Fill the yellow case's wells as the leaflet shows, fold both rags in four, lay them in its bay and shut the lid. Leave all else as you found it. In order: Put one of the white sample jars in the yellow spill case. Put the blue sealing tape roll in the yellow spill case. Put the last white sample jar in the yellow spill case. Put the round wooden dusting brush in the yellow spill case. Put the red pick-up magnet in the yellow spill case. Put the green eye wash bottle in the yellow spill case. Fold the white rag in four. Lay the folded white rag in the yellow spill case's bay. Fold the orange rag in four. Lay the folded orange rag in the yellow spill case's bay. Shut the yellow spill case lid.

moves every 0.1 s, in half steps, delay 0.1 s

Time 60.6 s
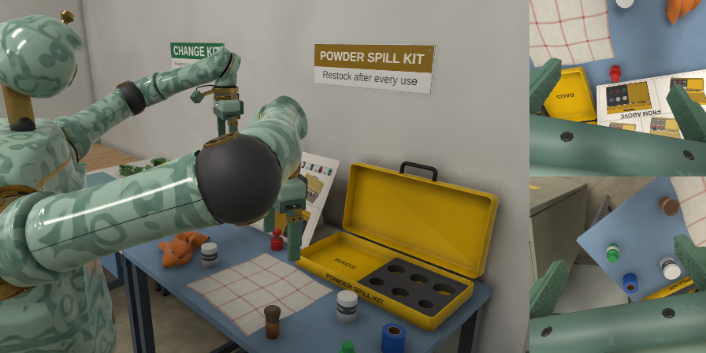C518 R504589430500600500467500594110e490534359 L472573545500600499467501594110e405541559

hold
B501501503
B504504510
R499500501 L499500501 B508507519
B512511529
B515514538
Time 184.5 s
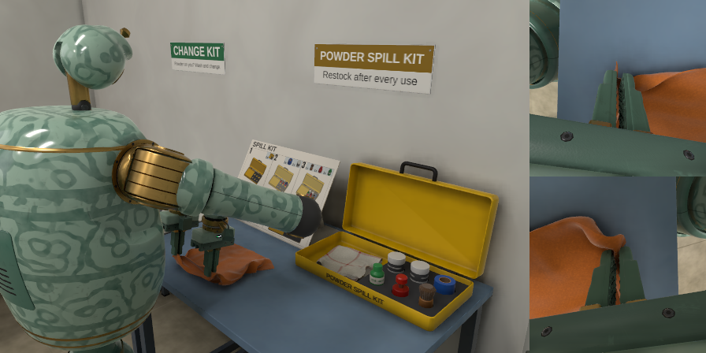C518 R457656512487598488427482434014e514595468 L429656543487599488573517566013e371599583

R480520481 L480520481
R491504492500500500500 L491504492
R496498496 L494498495
R496494496 L496494496
R497472497 L499474499
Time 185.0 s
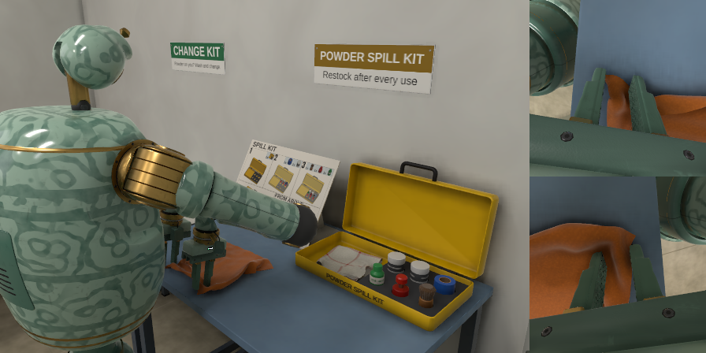C518 R453659509487598488427482434026e513597467 L425660540487598488573518566026e369601582

R503452503 L503452503
R519442518501500499500e516458512 L519442518501500499500
R541446536503500497500 L538444536503500497500
R564466555505500494500 L558464558507500496500e527476506
R578484568507500493500 L574484573510500493500
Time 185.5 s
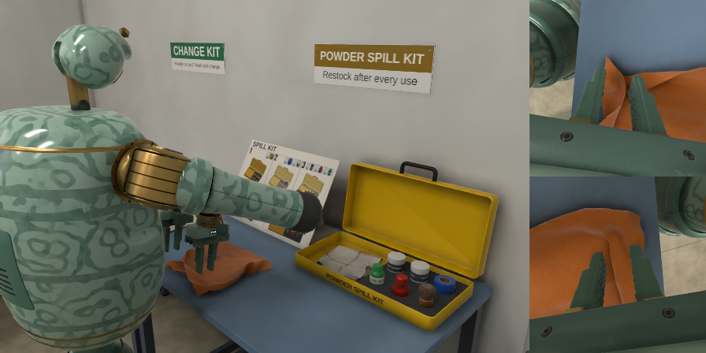C518 R459647514489599490427485433026e517587469 L431647545489599490573515567026e374592586

R584492574508500491500 L580492578508500491500
R586492573507500490500 L582492580508500491500
R586492573507500490500 L582492580508500491500
R581492571508500491500 L579494577508500491500
R565494556508500491500 L563496562508500491500
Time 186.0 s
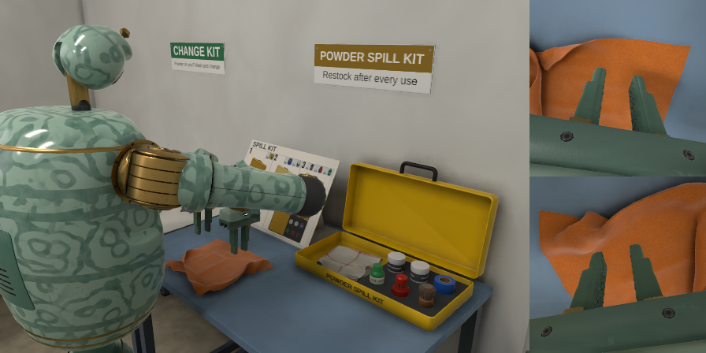C518 R483644534496600496426494433026e518580473 L453645567495600496574506567026e386590583

R545496540 L544496544507500493500
R523498522504500496500 L522496523
hold
L500500500
R500500497500500500500
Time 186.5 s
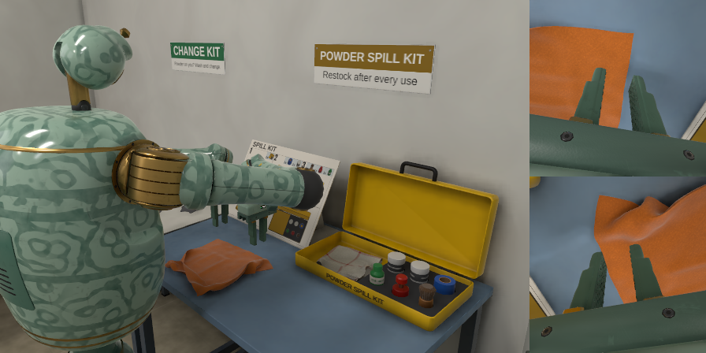C518 R491644542500600500426500433026e517579475 L461644575499600500574501568026e389589582

hold
R500502497501500501497 L497504500499500499500
R505516491504506504500 L492524500494496492500
R511534486510512507500 L486544503487492485500
R515548481517516511500 L482556505482490481500
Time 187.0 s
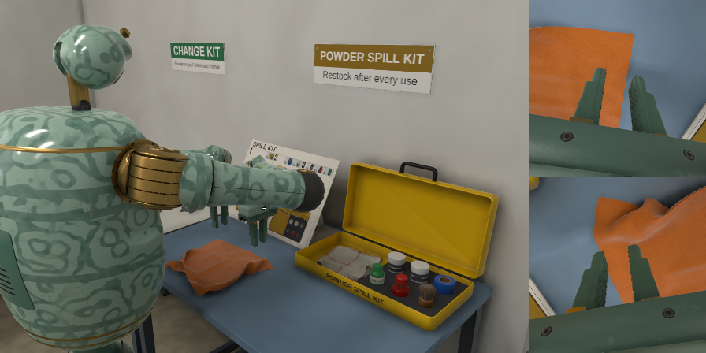C518 R493647541498600502424499435023e518583471 L460648575503600496572500569026e384594582

R519552477519518512500 L482554505482490481500
R515542481516516512500 L487544502488494486500
R510532487513512510500 L493532502
R505528491507506504500 L497528500499498499500
R503526494503502503500 L499530499
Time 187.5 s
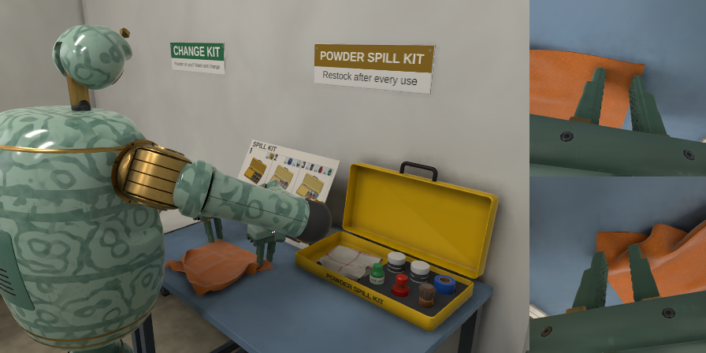C518 R496658536489598517416500446023e519592457 L457660576515598486568500573026e376602580

R501526499 L497524497
R503526500 L496518499
L497514500
R503518497499500499493 L499510501500500500492
R504512496 L497510503
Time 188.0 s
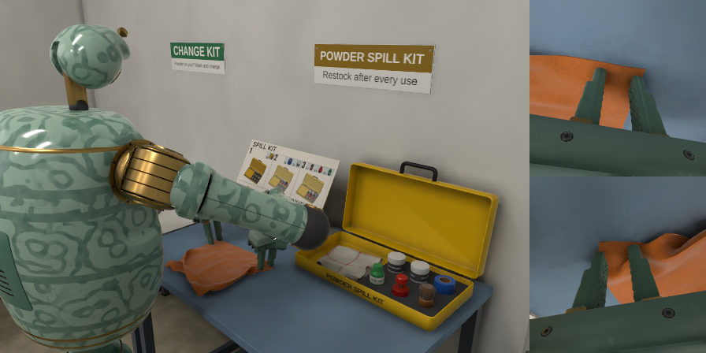C518 R496660536488598518416500446022e519593457 L457661576516598486568499574025e376602580

R504510496497500500493 L497508503500500503490
R503508497
R501508499499500499497 L500506500500500500496
R501506499 L499504501
R501506496 L499504501500500500495
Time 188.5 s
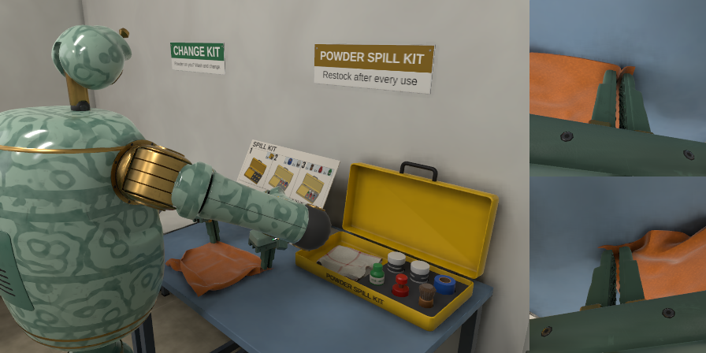C518 R497660535489598518416500446006e519593456 L457661576516598486568500574005e375602580

R500506497500500500495
L499506499
hold
R500506497 L499506501
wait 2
R500488500
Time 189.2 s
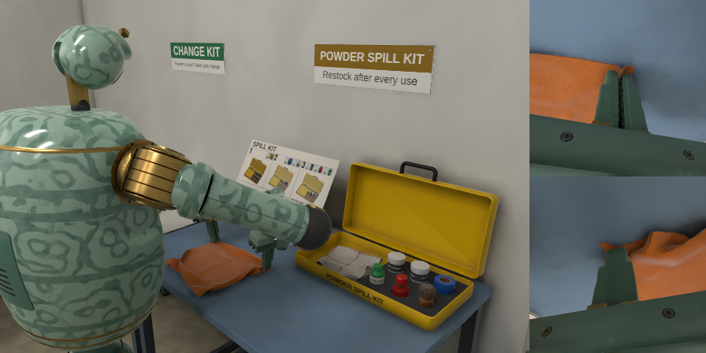C518 R497660535489598518416501446000e519593456 L457661576516598486568500573002e375602580

R501480499497500500535
R500482500
R499492501
R500496500
R500498500
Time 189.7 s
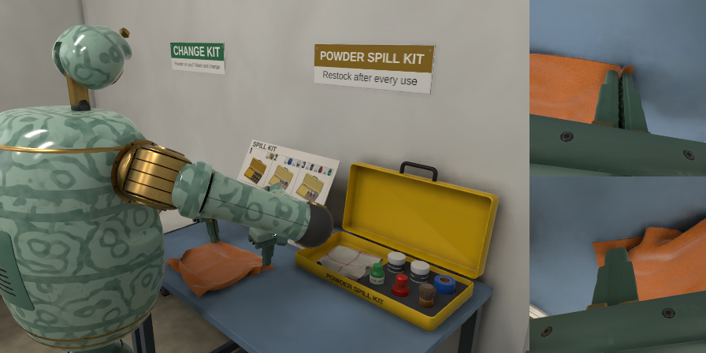C518 R497657535489598517416500446000e520591456 L457661576516598486568500573002e375602580

hold
hold
hold
hold
R499506501501500501500
R497514503
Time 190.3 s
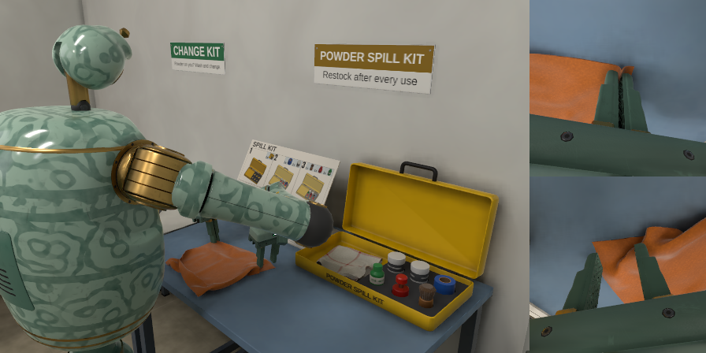C518 R497657535489598518416500446035e520591456 L457661576516598486568500573002e375602580

R497522503503500500500
R499526501
R500522503
R500518500
R501514499
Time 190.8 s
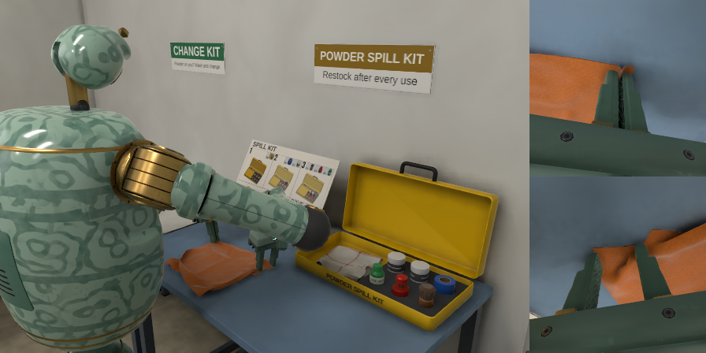C518 R497660536488598519416500446035e519593456 L456661576516598486568499574002e375602580

R501510499
hold
R501508499
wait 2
R503508497499500499490
hold
R503508497501500499490
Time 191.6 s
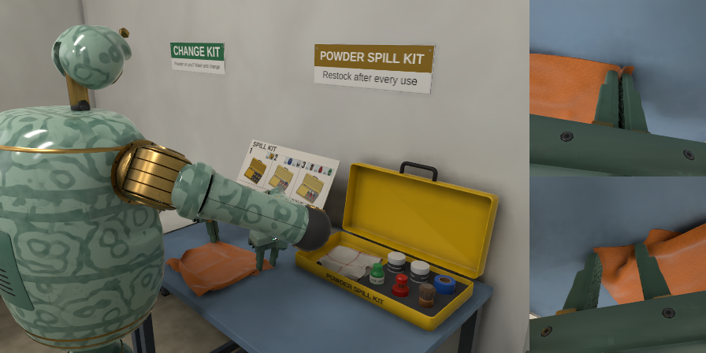C518 R497660535488598518416500446035e519593456 L456661576516598486568500573002e375602580

R501508499
hold
hold
R501508499499500499490
R503508500499500499490
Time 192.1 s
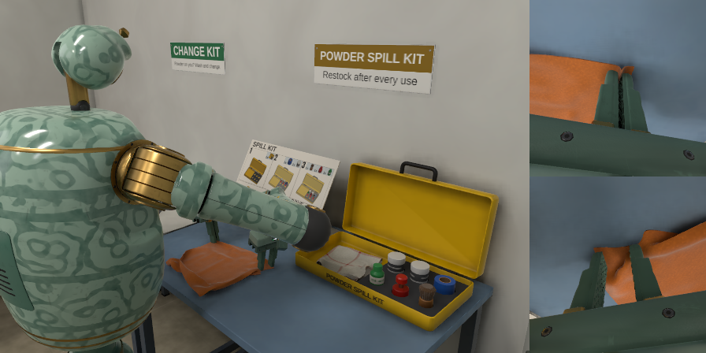C518 R497660535488597519416500446025e519593456 L456661576516598486568500573002e375602580

R503508500501500499491
R503508497501500499492
hold
R501508499499500499495
hold
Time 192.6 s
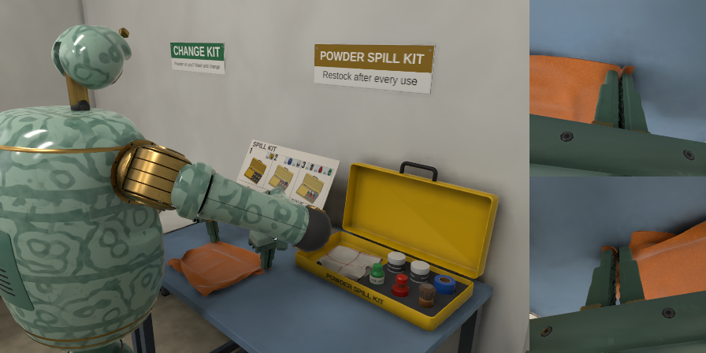C518 R497660535488597519416500446002e519593456 L456661576516598486568500573002e375602580

hold
hold
R500482494491500495500 L494478497506500508500
R495452490483500489500 L490448493513500515500
R485422486478498485500 L487420488518500519500
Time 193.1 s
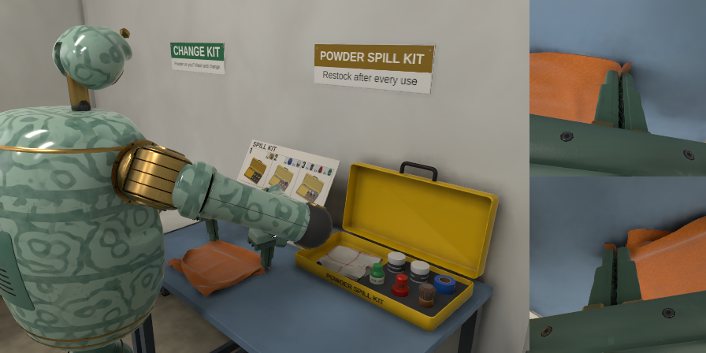C518 R497655534492599513416500446002e520590458 L456655576511599490568500574002e377598582

R477408478476498485500 L480406481518502522500
R469406471480496492500 L471406473510502518500
R464410466487496499500 L464410466502502513500
R458414460493494502500 L458414460497504509500
R452416455494494503500 L455416457496504507500
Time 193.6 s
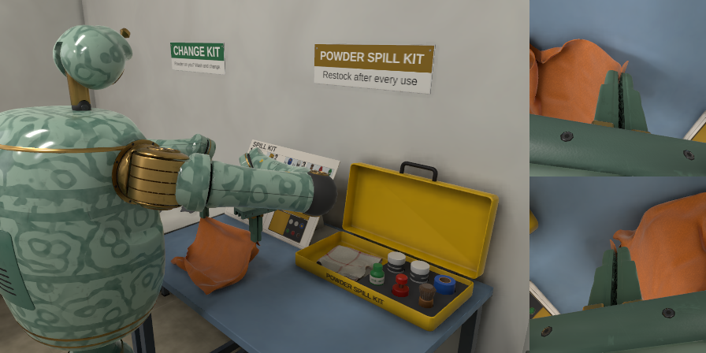C518 R488631526498600499418498443002e523575463 L447631568499600498569502572002e378581589

R452418452493494504500 L452418455496502507500
R452422452493494507500 L452422455496502507500
R448424451495494506500 L449424455493504507500
R448424448495494506500 L448424453493504507500
R446426446493492507500 L446424449493504507500e487438505
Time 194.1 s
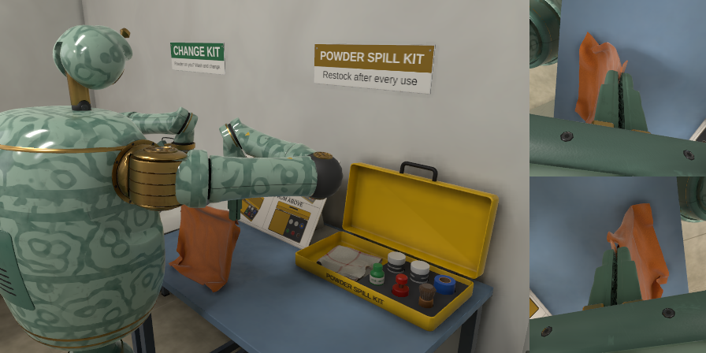C518 R474610513494600495421492439002e525566462 L434609556494600494571508570002e374563593

R445428445493492507500 L445428448493504507500e487442502
R440432444495494506500 L443434446496504507500e486440500
R440438444495494506500 L445438448496502507500e490442496
R450450450495494506500 L452450455495502506500
R465468464496494504500 L462466467
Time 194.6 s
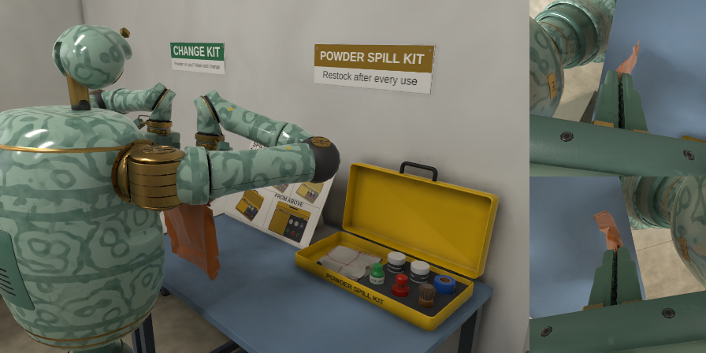C518 R459592499490599491426486435002e523560467 L420592542489599490573514567002e370548593

R490502490 L490500493
R517536514500500500500 L517536516
R539564534501500499500 L538564533501502499500
R551580545504500496500 L549580544504502496500
R555586549505500494500 L554588551505500494500
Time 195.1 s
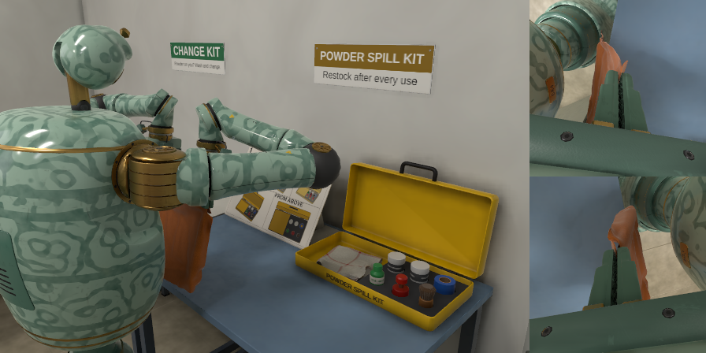C518 R465604504490599490427486434002e524565464 L425604547489599490573515566002e372557594

R560590553507500493500 L555590555507500493500e514586494
R561590555508500491500 L560590556508500491500
R561590555508500491500 L561592558508500491500
R561588555511500491500 L560588556510500490500
R562586556512500490500 L560586556511500488500
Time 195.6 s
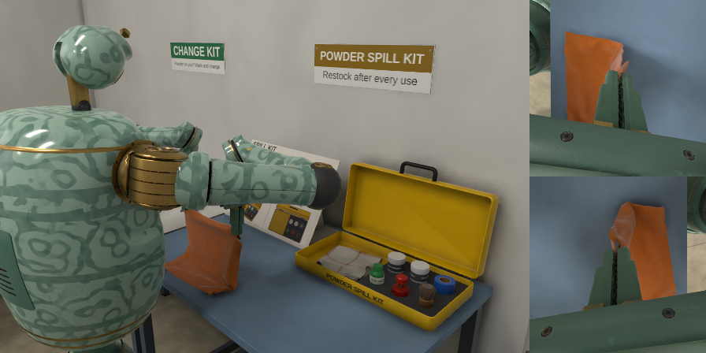C518 R481629519496600496426494433002e524575461 L442629562495600496574507567002e377579590

R562582556512500487500 L561582558514500485500
R562576556515498484500 L561576558516500483500
R561570555519498480500 L560570556519500480500
R554564551519500480500 L557564551521500478500
R545554543512500487500e488522513 L548556542514500485500
